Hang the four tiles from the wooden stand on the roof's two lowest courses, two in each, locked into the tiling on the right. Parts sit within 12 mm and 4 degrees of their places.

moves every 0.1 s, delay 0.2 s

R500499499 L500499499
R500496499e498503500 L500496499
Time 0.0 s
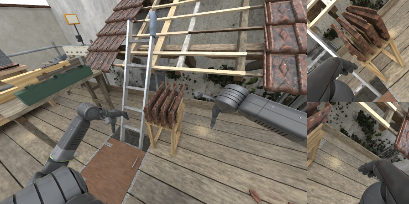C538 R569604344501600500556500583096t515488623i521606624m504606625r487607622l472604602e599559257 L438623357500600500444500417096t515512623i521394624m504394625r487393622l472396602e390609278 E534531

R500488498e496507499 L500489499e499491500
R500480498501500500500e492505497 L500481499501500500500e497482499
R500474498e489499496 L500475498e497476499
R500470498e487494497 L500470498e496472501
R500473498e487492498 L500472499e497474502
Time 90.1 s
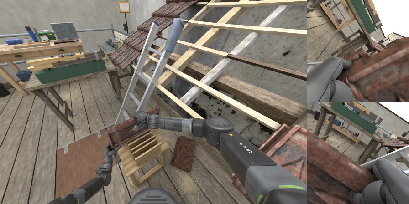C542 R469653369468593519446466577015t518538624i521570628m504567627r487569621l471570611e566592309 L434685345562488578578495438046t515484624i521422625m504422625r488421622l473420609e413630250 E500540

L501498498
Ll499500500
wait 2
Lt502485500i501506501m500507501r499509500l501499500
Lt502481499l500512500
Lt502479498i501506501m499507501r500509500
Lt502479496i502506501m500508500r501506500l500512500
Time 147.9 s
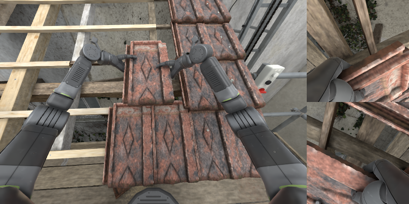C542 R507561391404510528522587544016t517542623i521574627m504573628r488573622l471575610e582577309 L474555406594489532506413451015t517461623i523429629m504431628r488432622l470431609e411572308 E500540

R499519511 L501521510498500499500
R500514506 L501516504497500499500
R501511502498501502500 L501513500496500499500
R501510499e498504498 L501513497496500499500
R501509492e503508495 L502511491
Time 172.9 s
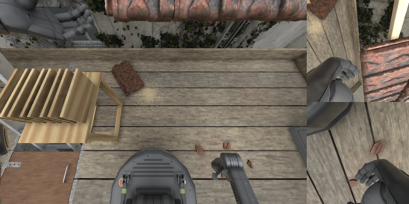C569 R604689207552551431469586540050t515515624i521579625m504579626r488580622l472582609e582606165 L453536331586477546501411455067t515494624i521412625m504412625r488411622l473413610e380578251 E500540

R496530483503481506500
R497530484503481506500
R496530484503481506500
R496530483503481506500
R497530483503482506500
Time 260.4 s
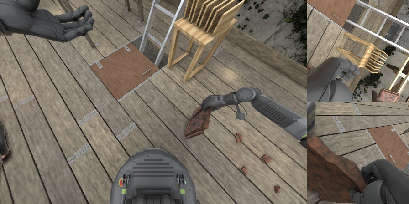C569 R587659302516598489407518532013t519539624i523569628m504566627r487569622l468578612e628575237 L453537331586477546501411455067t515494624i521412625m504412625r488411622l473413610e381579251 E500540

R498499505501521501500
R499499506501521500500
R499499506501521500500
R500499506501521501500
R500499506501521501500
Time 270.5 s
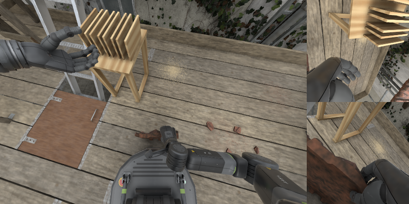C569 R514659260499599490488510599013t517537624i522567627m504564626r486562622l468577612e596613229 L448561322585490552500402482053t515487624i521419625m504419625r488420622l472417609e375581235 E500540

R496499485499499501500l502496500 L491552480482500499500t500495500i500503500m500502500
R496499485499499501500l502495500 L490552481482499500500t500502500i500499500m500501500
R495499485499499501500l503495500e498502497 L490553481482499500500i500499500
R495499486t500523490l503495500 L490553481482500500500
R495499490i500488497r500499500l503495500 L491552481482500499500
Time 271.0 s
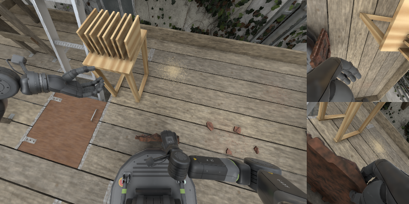C569 R514659255498600491489508599013t518537624i522567627m504564626r486561622l468575612e597614225 L443589312584505553498401514044t515482624i521423625m504422625r488421622l472419609e372583221 E500540

R496500494 L491551481482500499500
R496500497498498501500 L491552480481500499500
L490552481482500500500
L492553480482499500500
R495500497 L495551479482499500500
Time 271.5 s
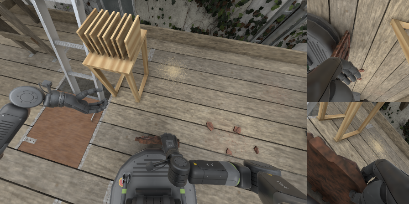C569 R514659252499600493489507599013t518538624i521567627m504564626r486561622l468574612e597614223 L438616303585520549496410544048t515485624i521422625m504422625r488421622l472419609e373585216 E500540

L500549477482500500500
R495500497 L504547476483500500500
L509545474484499500500
L513542472485499500500
L516541471485500500500
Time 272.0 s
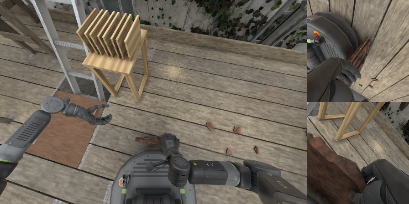C569 R514659252499600492489507599013t518538624i521567627m504564626r486561622l468574612e597614223 L437644291585534541495429570048t515485624i521422625m504422625r488421622l472419609e377591215 E500540

L518540470485500499500
L519539470486500499500
L519539470486499500500
L519539471486499500500
L519539470486500500500
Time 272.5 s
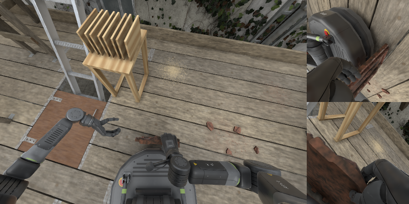C569 R514658252499600492489507599013t518538624i521567627m504564626r486561622l468574612e597614223 L445666276585542531493450586048t515485624i521422625m504422625r488421622l472419609e384600214 E500540

L519539471486500500500
L520539472486500500500
L519536476488500500500
L518532481491500500500
L517528487493500500500
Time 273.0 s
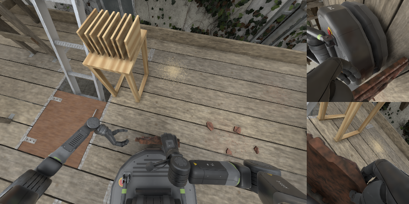C569 R514658252499600492489507599013t518538624i521567627m504564626r486561622l468574612e597614224 L455687261585548520492473596048t515485624i521422625m504422625r488421622l472419609e395610215 E500540

L517525493495500500500
L517523498
L517520502
L511512502
hold
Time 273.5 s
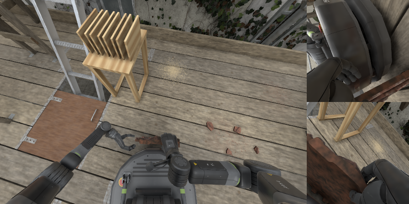C569 R514658252499600492489508599013t518538624i521567627m504564626r486561622l468574612e597614224 L464702255586550515492484598048t515485624i521422625m504422625r488421622l472419609e408617220 E500540

L500500500
hold
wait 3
L499500501
L498501502
hold
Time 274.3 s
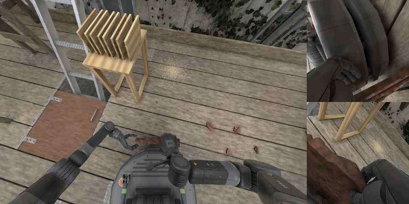C569 R514658252499600492489508599013t518537624i521567627m504564626r486561622l468574612e597614224 L467705255585550515492484598048t515485624i521422625m504422625r488421622l472419609e412619222 E500540

hold
hold
R492503500500496502500 L499498503499499500500
R490503502501494503500 L497497506498498500500
R489505503502493504500 L498498505498498500500
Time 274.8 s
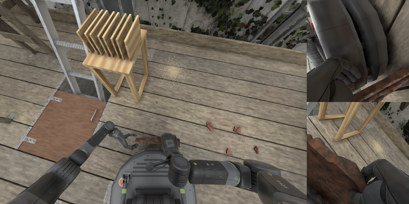C569 R514658252499600492489508599013t518537624i521567627m504564626r486561622l468574612e597614224 L466706256585550515492484598048t515485624i521422625m504422625r488421622l472419609e412619223 E500540

R490507503502493504500l503495500 L499499501
R492509501l503494500
R494512498
hold
L500499500
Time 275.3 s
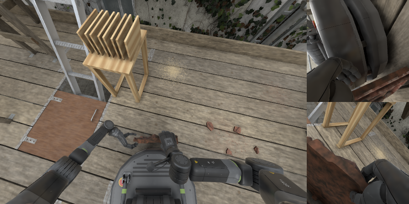C569 R512658255495600497481503598012t517537624i521566627m504562626r486560622l469573612e598613226 L466705258585550515490487599048t515485624i521422625m504422625r488421622l472419609e413619225 E500540

hold
hold
hold
R499510496498498501500 L505498500498501500500
R503511496498498502500 L510498501497503501500
R506511496499498503500 L514497501496504501500
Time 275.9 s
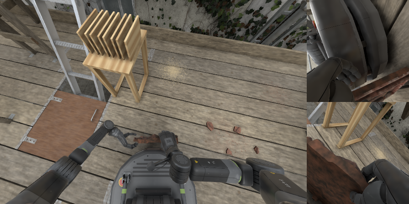C569 R512658255495600497481502598012t516536624i521565627m504562625r486560622l469573612e598613226 L466705258585550515490487599048t515485624i521422625m504422625r488421622l472419609e413619225 E500540

R505510495499499504500 L513497501496503501500
R505509496499499504500 L513497500496503501500
R504508496498499504500 L512497501497503501500
L509498501498502500500
R496505496
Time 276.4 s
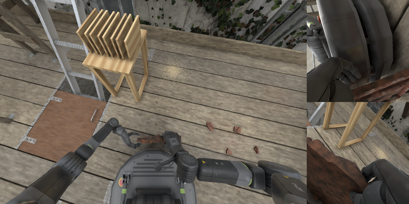C569 R517660255489599496481502598013t516536624i521565627m504562626r486560622l469573612e605608224 L472704258585553507496494600048t515485624i521422625m504422625r488421622l472419609e417620228 E500540

hold
hold
L506503500
L512508500
R494505497 L516510500500500499500
L515509500
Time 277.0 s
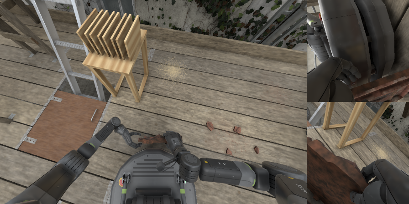C569 R518660255488599496481502598013t516536624i521565627m504562626r486560622l469573612e607607223 L474705258585553505497495600048t515485624i521422625m504422625r488421622l472419609e419620230 E500540

L515509501500500499500
L515509501
L515509501500500499500
L515509501
L515510502500500499500
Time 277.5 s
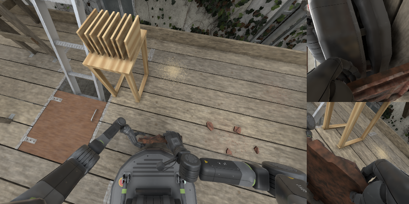C569 R518660255488599496481502598013t516536624i521565627m504562626r486560622l469573612e607607223 L482710258586551505497495600048t515485624i521422625m504422625r488421622l472419609e429621235 E500540

L514509501
L510505500
hold
hold
hold
